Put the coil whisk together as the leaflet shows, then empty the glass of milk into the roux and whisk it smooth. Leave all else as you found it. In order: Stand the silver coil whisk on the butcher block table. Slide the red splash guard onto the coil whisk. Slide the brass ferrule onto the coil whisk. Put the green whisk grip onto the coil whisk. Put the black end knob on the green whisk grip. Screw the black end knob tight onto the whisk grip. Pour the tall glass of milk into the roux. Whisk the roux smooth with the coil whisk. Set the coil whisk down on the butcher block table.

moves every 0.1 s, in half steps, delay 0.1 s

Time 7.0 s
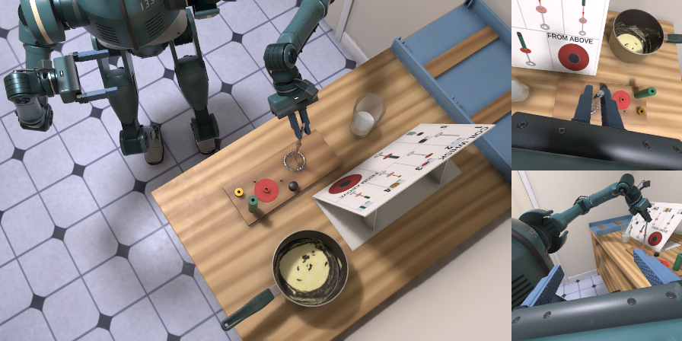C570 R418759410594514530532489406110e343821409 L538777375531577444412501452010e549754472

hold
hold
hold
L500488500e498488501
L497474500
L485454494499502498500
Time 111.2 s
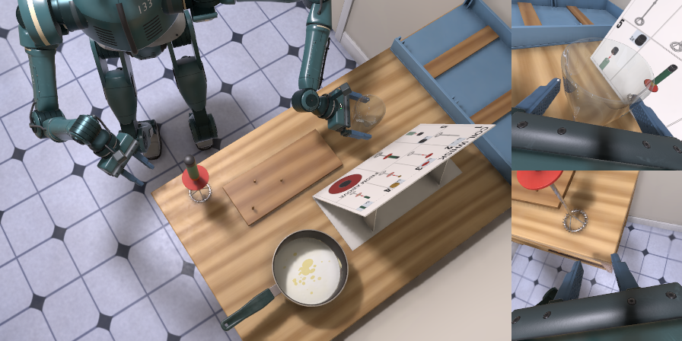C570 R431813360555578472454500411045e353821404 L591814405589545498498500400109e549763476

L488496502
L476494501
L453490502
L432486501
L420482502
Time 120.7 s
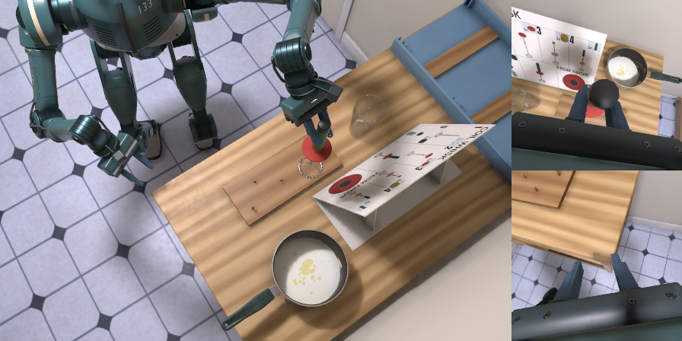C570 R431813360555578472454500411045e353821404 L545744358537579451420500440025e534734451

B502500499
hold
B502500498
hold
B503500498
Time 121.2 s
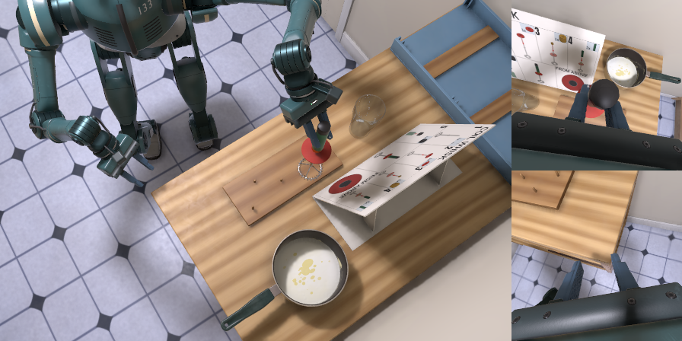C570 R431813359555578471454500411045e353821403 L545744356537579451420500440025e534734449

B503500498
B504500497
B504500497
B504500497
B504500497
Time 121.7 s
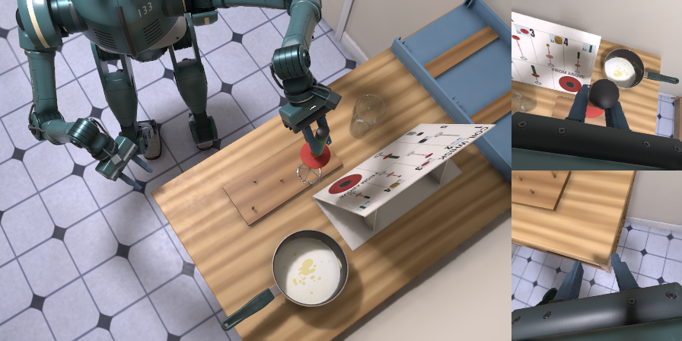C570 R430813357555578471453500412045e352821402 L544744353536579451419500441025e534734447

B505500496
B505500496
B505500496
B505500496
B505499496
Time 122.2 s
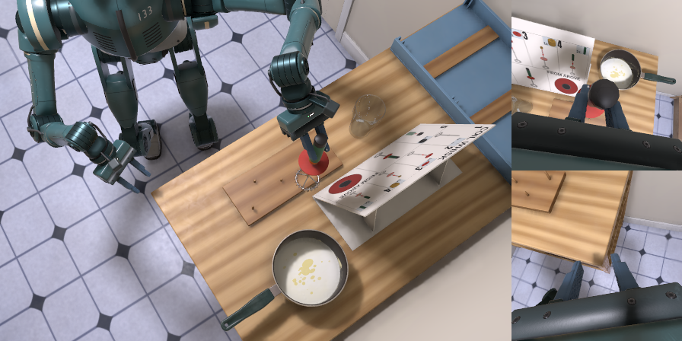C570 R429813354554578470452500413045e352821400 L542744348535579450418500442025e534734441

B505499496
B505500496
B506500496
B506500496
B505500496
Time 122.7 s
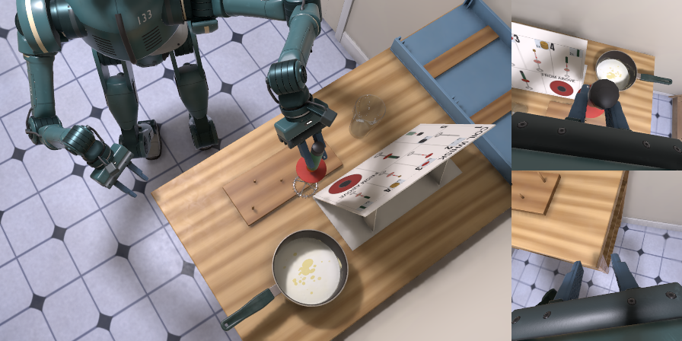C570 R427813351554578469450500413045e351821398 L541744344535579450418500443025e534734438

B505500496
B505500496
B505500496
B504500496
B504500497
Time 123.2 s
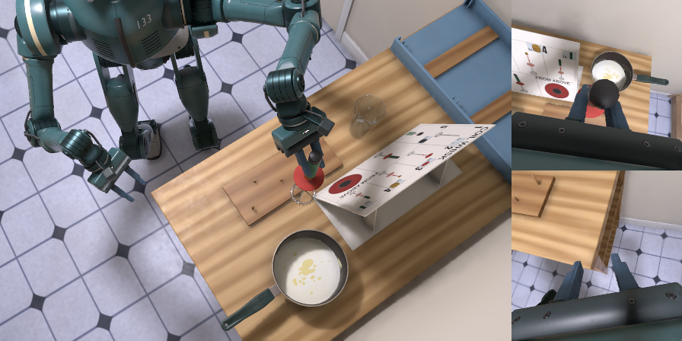C570 R426813348553578469449500414045e350821396 L539744339534579449417500445025e534734432

B504500497
B503500498
B503500498
B502500498
B502500498
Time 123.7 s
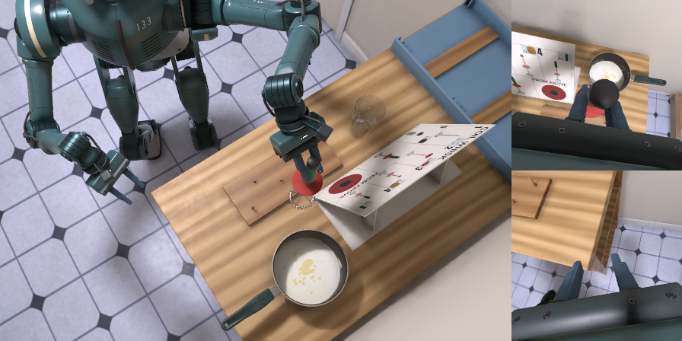C570 R425813346553578468448500414045e350821395 L538744337534579449416500445025e534734430

hold
B502500499
hold
hold
B501500499
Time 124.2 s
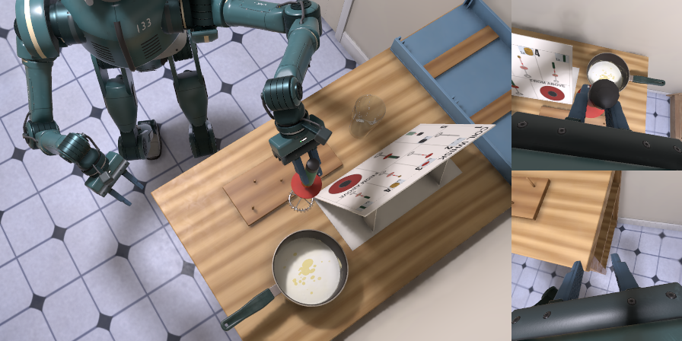C570 R425813345553578468448500415045e349821395 L538744335533579449416500446025e534734429

B502500498
B503500497
B505500496
B507500495
B508500494
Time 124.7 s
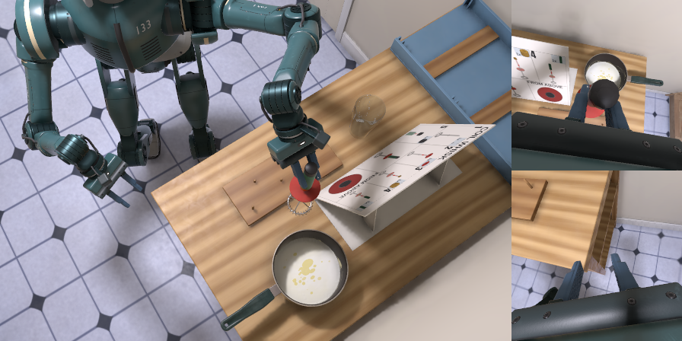C570 R424813343553578467447500415045e349821394 L537744332533579448416500447025e533734426

B509499493
B510499493
B510500492
B510500492
B510500492
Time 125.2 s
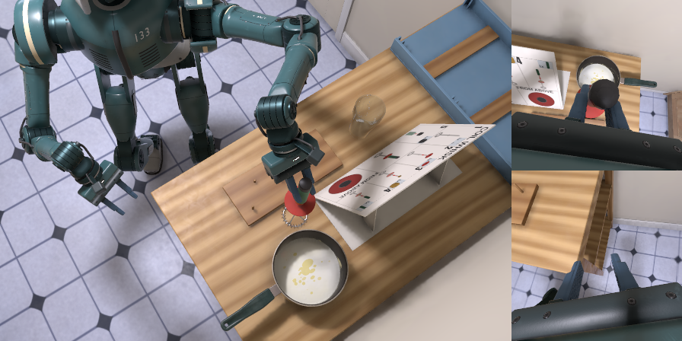C570 R420813337552578466444500417045e347821390 L533744323531579447414500449025e533734416

B510500493
B509500493
B508500494
L498498501 B507500495
B505500496
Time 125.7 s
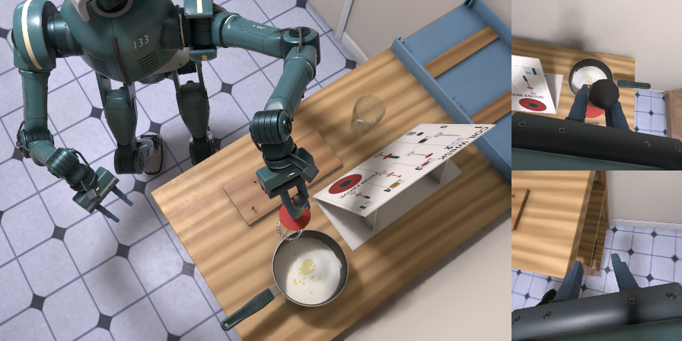C570 R418813333551578465443500418045e346821388 L530744316530579447413500451025e532734410

B504500497
B502500498
hold
B502500498
B504500497
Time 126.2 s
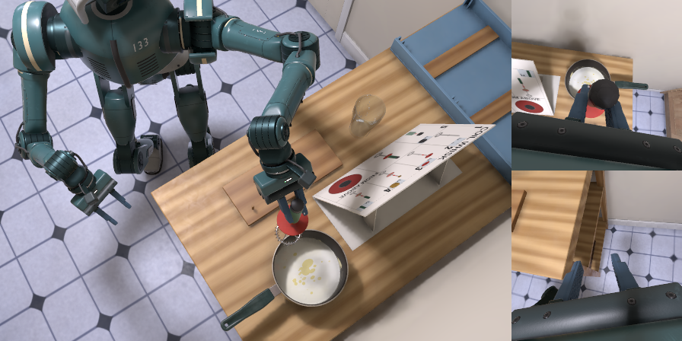C570 R417813331551578464442500419045e345821386 L529744313529579446412500452025e531734407

B506500495
B508499494
B509499493
B510500493
B509500493
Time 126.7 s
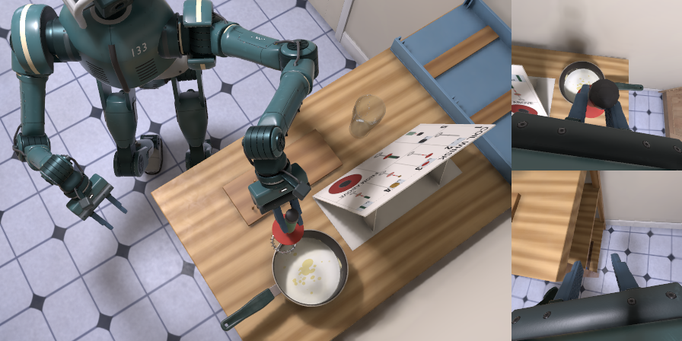C570 R414813328550578463440500420045e344821384 L526744307528579446411500454025e531734401

B508500494
B506500495
B505500496
hold
hold
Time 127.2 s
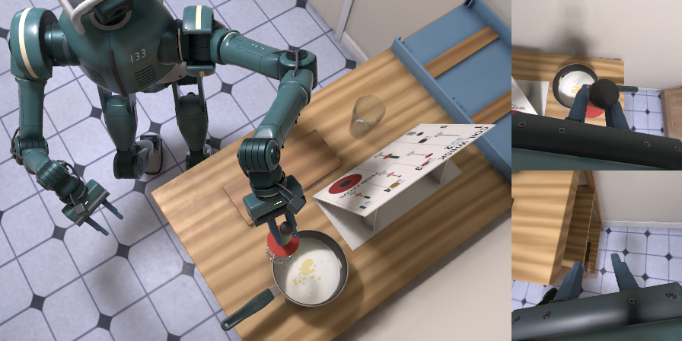C570 R412813324549578462439500421045e343821382 L523744301527579445410500455025e530734395

hold
hold
hold
hold
L509504498
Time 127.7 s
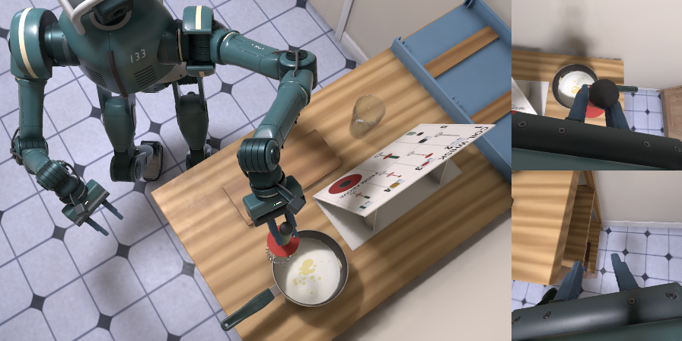C570 R412813324549578462439500421045e343821382 L523744301527579445410500455025e530734395

L519512492
L537526486
L551536480
L560542476
L561544474
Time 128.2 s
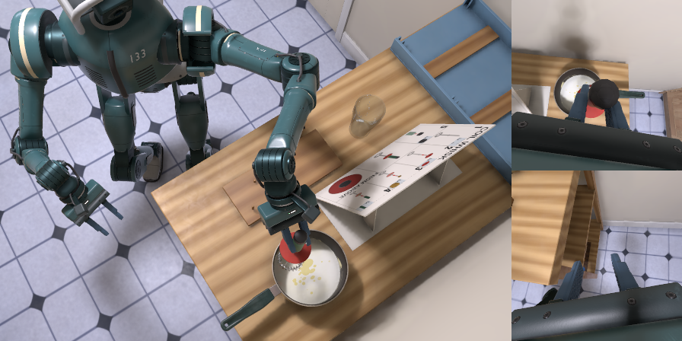C570 R412813324549578462439500421045e343821382 L532750298527579445411500455025e531737395

L554552478
L543562484
L527572492500500500500
L509578498
L498570501
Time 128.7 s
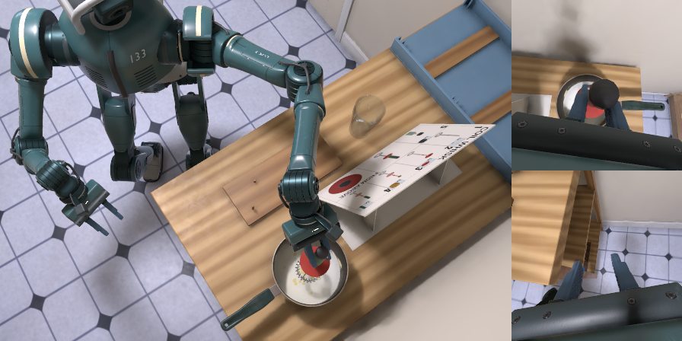C570 R412813324549578462439500421045e343821382 L544767293528579445411500455025e534744394

L497556502
L498538501
L498528501
L498518501
L501512502
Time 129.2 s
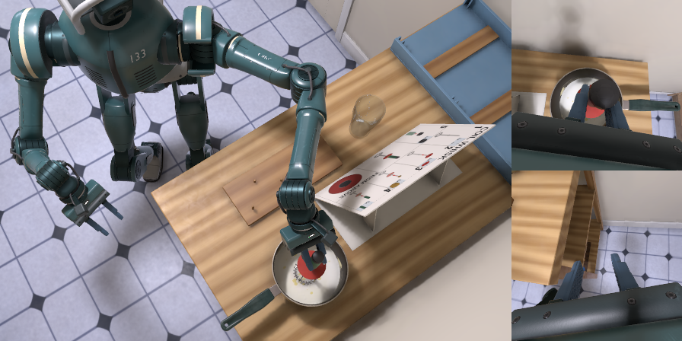C570 R412813324549578462439500421045e343821382 L543780293528579445411500455025e537750396

L500506500
L500504500
hold
hold
hold
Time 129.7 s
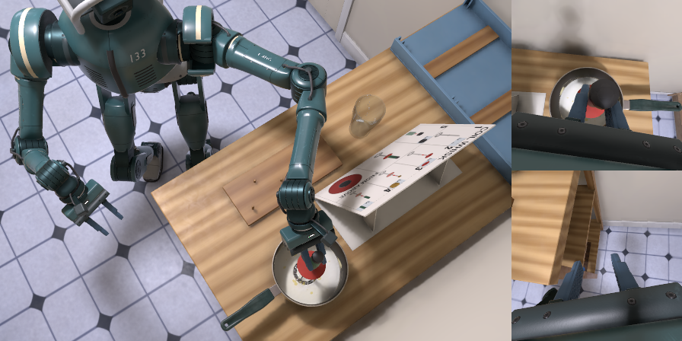C570 R412813324549578462439500421045e343821382 L544781294527579445411500455025e538751396

hold
L478500459e469486461
L454498429
L436496471
L442496546
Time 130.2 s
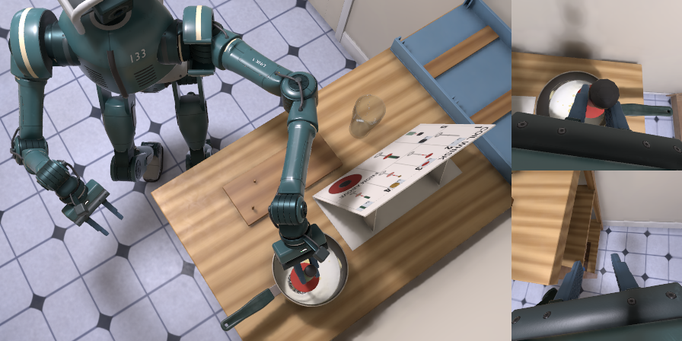C570 R412813324549578462439500421045e343821382 L537780285528579446411501455025e532749389

L481496592
L521496598
L563496573
L591496540
L598498491
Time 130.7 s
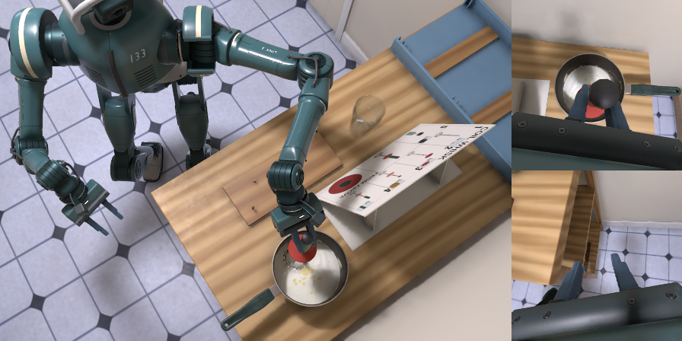C570 R412813324549578462439500421045e343821382 L541780305527579445410500455025e542751404

L584500449e481490466
L545500416
L506498401
L459498410
L422500434
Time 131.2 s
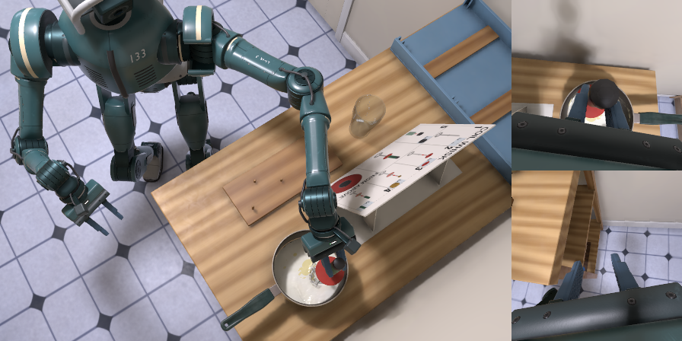C570 R412813324549578462439500421045e343821382 L554780287527579445411500455025e536750393

L401498479
L402498524
L430496566
L464496593e553496570
L511496598e557506582
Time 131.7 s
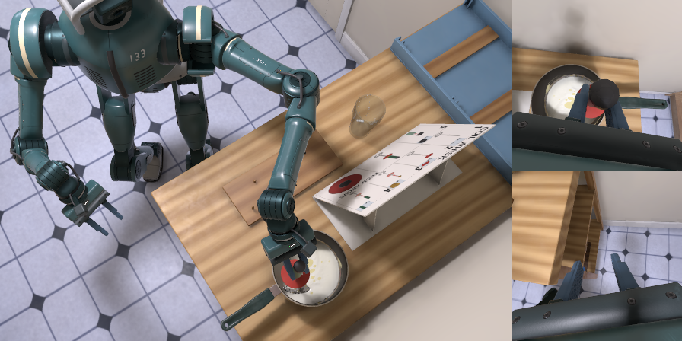C570 R412813324549578462439500421045e343821382 L532780291528579445411501455025e533748391

L553498586e552516581
L584500548
L599500509
L589500460
L563500425500500500500
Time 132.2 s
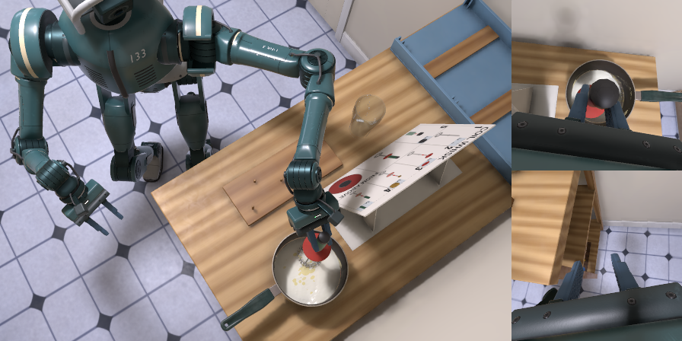C570 R412813324549578462439500421045e343821382 L550780304527579445411500455025e543751407

L515498404
L474498403
L433498428
L406498462
L402498511e502482509
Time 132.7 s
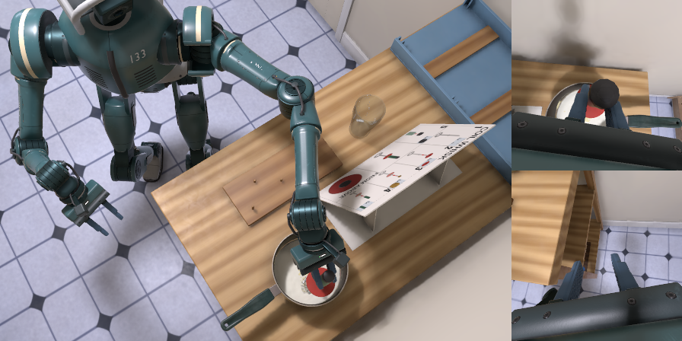C570 R412813324549578462439500421045e343821382 L546780282527579445411500455025e530749387

L415496554
L454496587
L495498601
L542498589
L577498564
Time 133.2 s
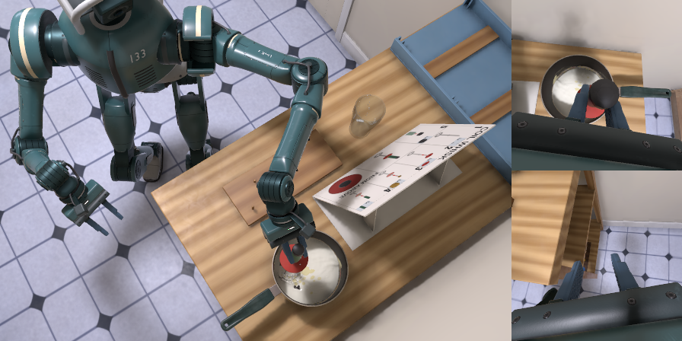C570 R412813324549578462439500421045e343821382 L534780300527579445410500456025e538748398

L595498520
L595498476
L569500433
L534500407e447484414
L484498403e434482407
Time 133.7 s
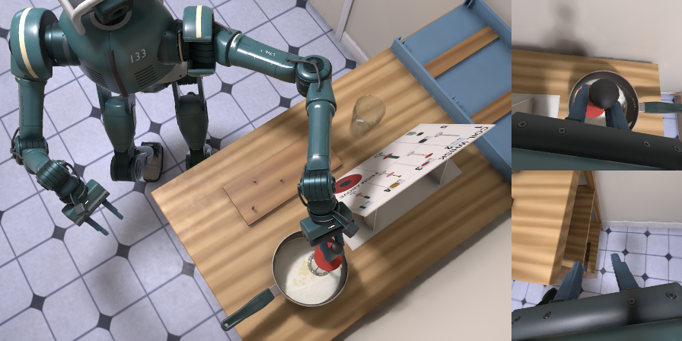C570 R412813324549578462439500421045e343821382 L555780296526579445410499456025e541751402

L444498417e434488420
L412498453e458488457
L398498494
L412498544
L440498578
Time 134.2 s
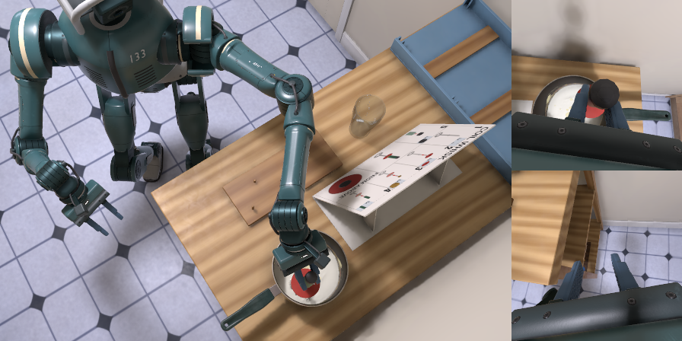C570 R412813324549578462439500421045e343821382 L537780283528579445410500456025e529747386

L486498598
L527498596
L569498571
L594498535
L597498487
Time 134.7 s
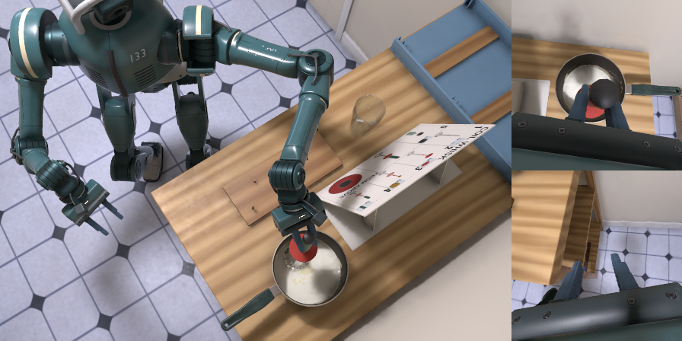C570 R412813324549578462439500421045e343821382 L541780305527579445410500456025e542750405

L582500445e479490463
L541500414
L502498399
L453498412
L419500439
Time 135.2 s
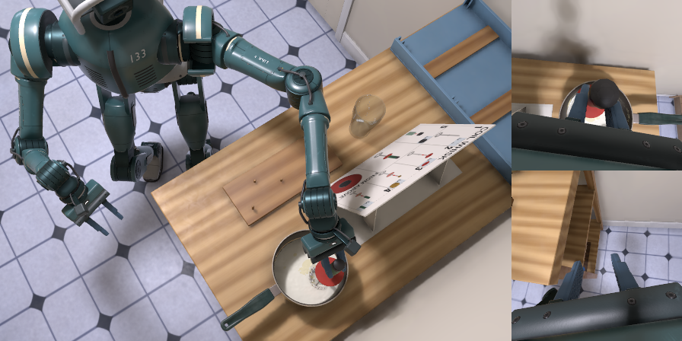C570 R412813324549578462439500421045e343821382 L554780287527579445410500455025e535748393

L404500485
L404498527
L432496569
L468498594e554492575
L516498597
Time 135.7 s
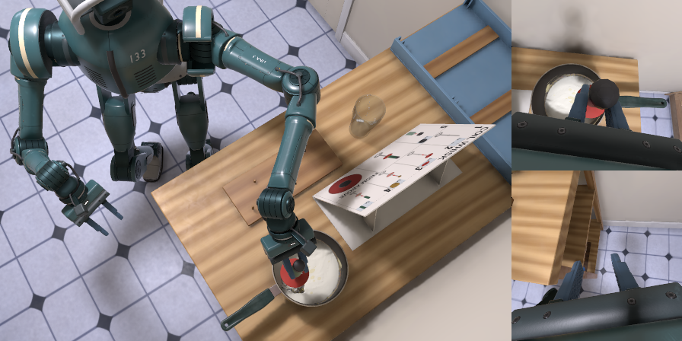C570 R412813324549578462439500421045e343821382 L532780291528579445410500455025e533746391

L549498584
L543500551
hold
hold
hold
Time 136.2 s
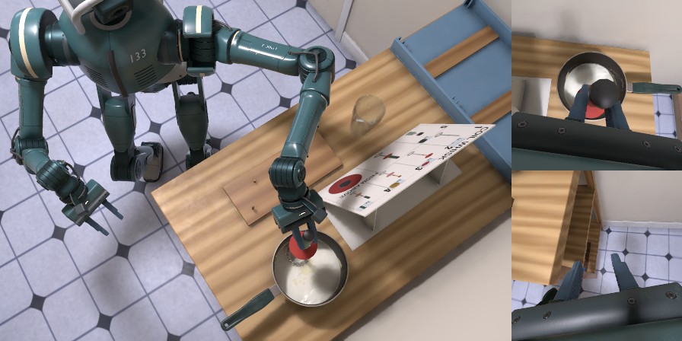C570 R412813324549578462439500421045e343821382 L538780305527579445410500456025e543749407

L501498502
hold
L501498502
L502498503
hold
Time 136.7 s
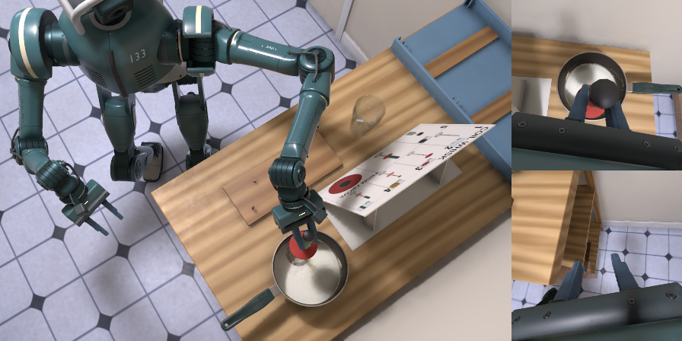C570 R412813324549578462439500421045e343821382 L539780306527579445410500456025e543749407

hold
hold
hold
hold
L545498495
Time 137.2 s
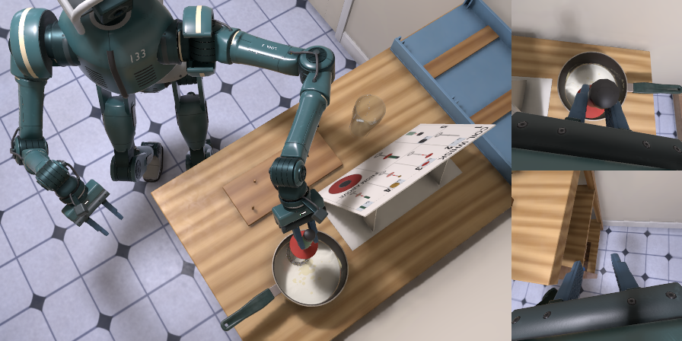C570 R412813324549578462439500421045e343821382 L539780306527579445410500456025e543749407

L587498485
L590500456
L559498423
L510498403
L468500405
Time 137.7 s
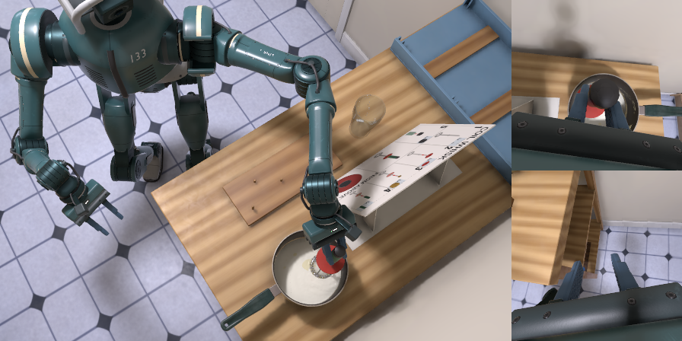C570 R412813324549578462439500421045e343821382 L556780294527579445410499455025e540749400

L428500432
L404498466e466482470
L403498516
L419496559
L458496589500500500500
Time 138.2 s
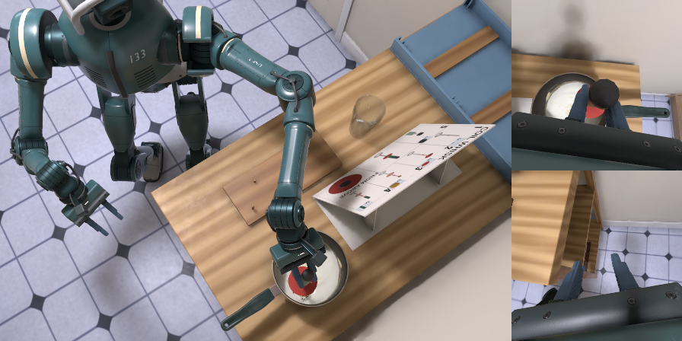C570 R412813324549578462439500421045e343821382 L536780285528579445410500455025e529745388

L500498600
L547500588
L581498561
L596498515
L594498471
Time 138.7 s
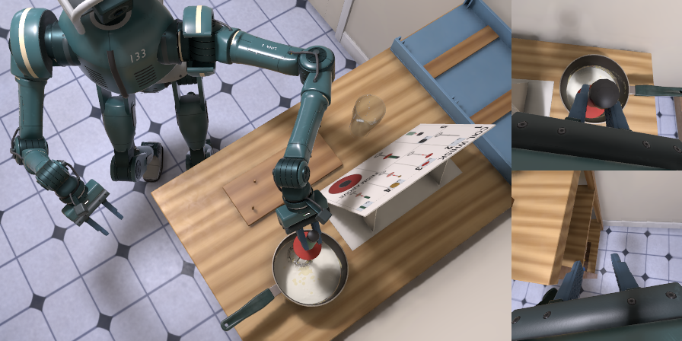C570 R412813324549578462439500421045e343821382 L547780305527579445410500456025e543749408

L567500429e468488444
L530500405e445482411
L480498404e434486407
L438498419e435490421
L410498457
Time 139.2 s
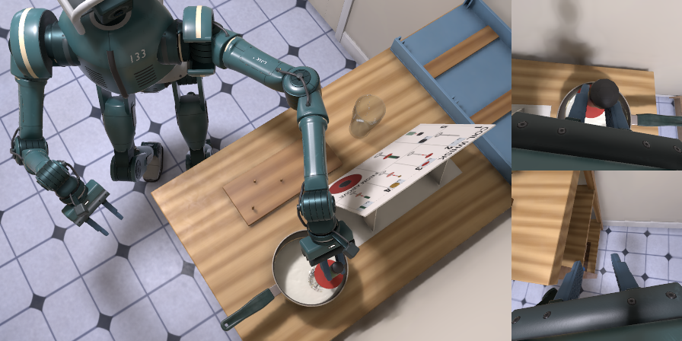C570 R412813324549578462439500421045e343821382 L552780286527579445410500455025e533747392

L399500498
L416498549
L443498583
L489496598
L532498595
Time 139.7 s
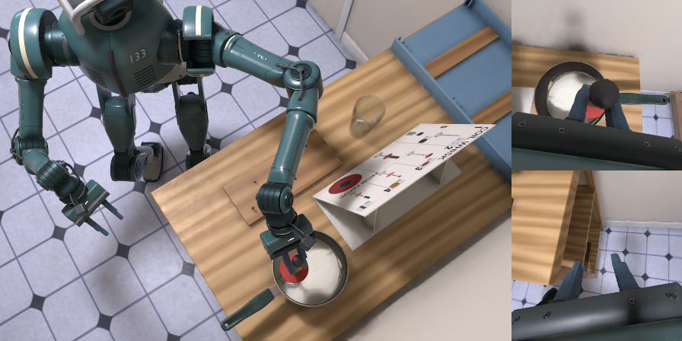C570 R412813324549578462439500421045e343821382 L532780294528579445410500456025e534744394

L572498568
L596498531e526516546
L595500481
L578500441
L539500411
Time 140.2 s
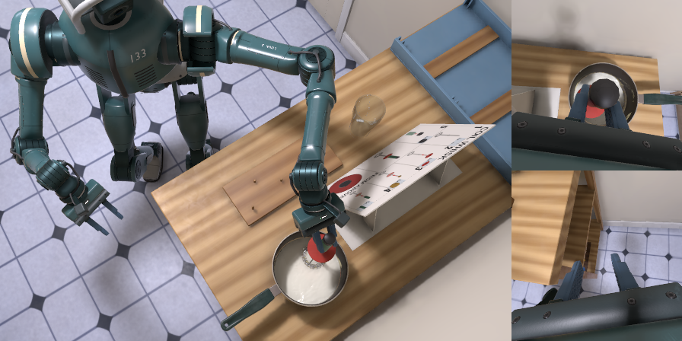C570 R412813324549578462439500421045e343821382 L552780302527579445410500456025e543748407

L497498400
L450498414
L416498442
L402498489e484482490
L406498533e515478526
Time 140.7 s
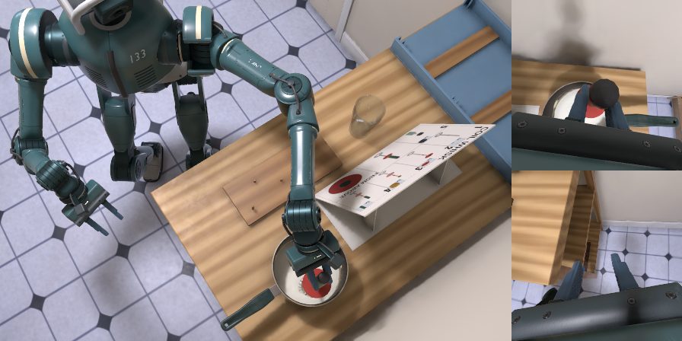C570 R412813324549578462439500421045e343821382 L544780282528579445411500455025e529746386

L437498575e542486556
L472498596e555498576
L520498596e559512584
L560498580
L589500542
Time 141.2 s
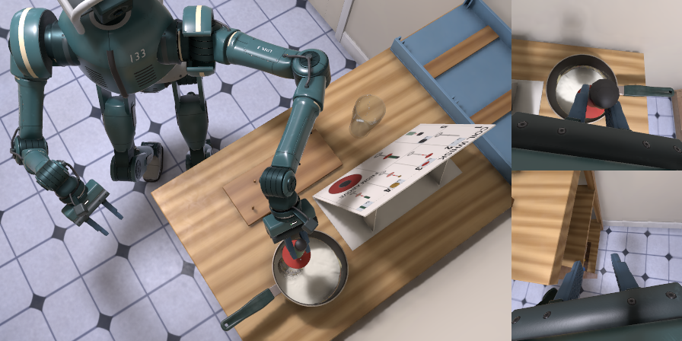C570 R412813324549578462439500421045e343821382 L538780304527579445410500456025e542746406

L598500499
L584500451
L555500418
L508498404
L464498406
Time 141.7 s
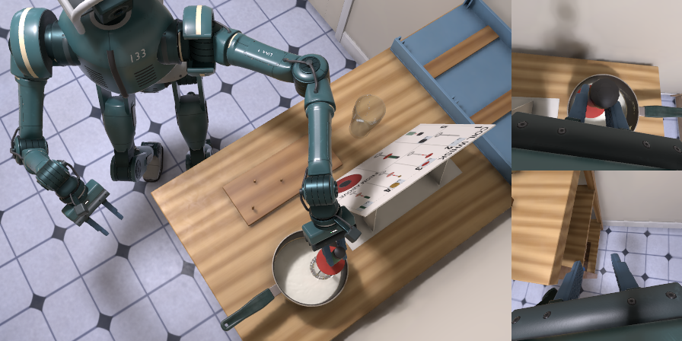C570 R412813324549578462439500421045e343821382 L556780294527579445411500455025e539747400

L425498434e443486438
L404498472e469480474
L405498522
L422496562
L462496591
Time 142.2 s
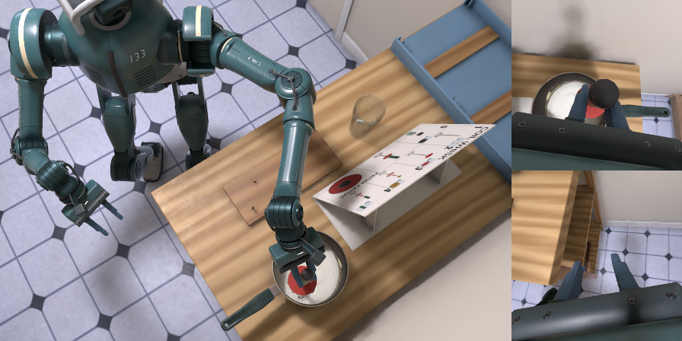C570 R412813324549578462439500421045e343821382 L535780286528579445411501455025e529743388

L504498602
L551500584
L583498557
L597498510e515512526
L592500465
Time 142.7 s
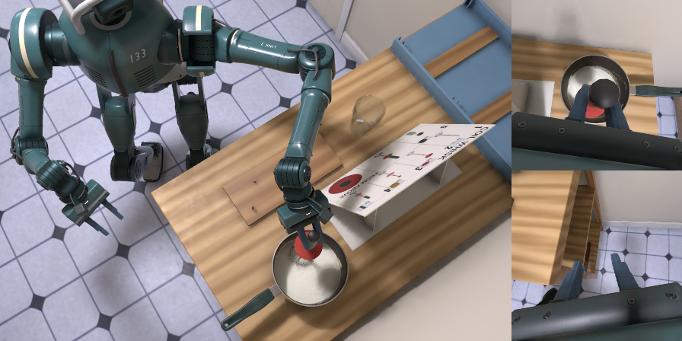C570 R412813324549578462439500421045e343821382 L544780306527579445410500456025e543747408

L561500426
L530500410
L509498437
L500498477
hold
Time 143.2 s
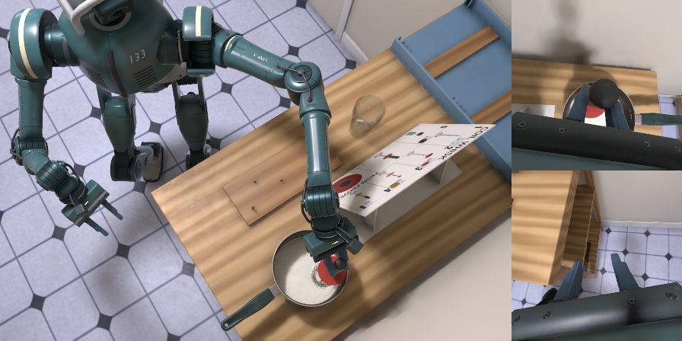C570 R412813324549578462439500421045e343821382 L556780290528579445411500455025e535746394

hold
hold
hold
L499498498
hold
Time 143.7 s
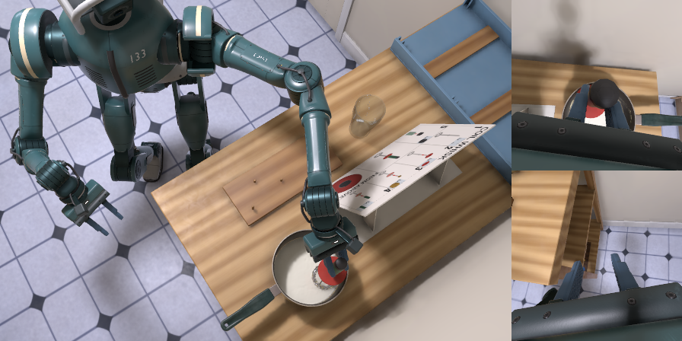C570 R412813324549578462439500421045e343821382 L556780290528579445411500455025e534746394

L497500500
hold
hold
hold
L500498500
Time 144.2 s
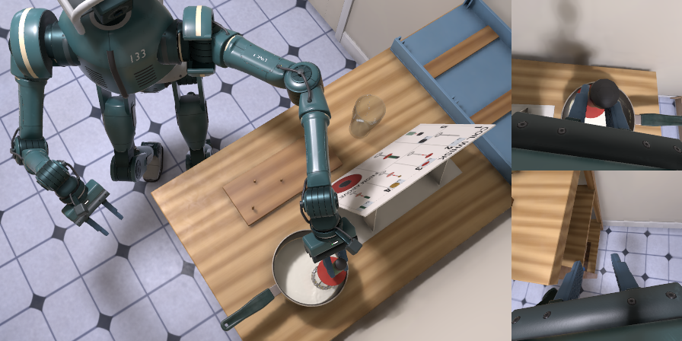C570 R412813324549578462439500421045e343821382 L556780290528579445411500455025e534746394

hold
hold
hold
hold
hold
